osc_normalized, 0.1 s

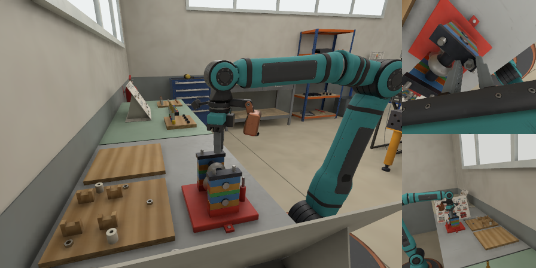R 461 -26 1015, 0 0 -100, -55 -83 0, 25. Base. Camera 667 551 1282, -23 -91 -34, -97 25 -1

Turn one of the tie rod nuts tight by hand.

[0.002, -0.006, 0.000, 0.001, 0.001, 0.007, 1.00, 0.000, 0.000, 0.000]
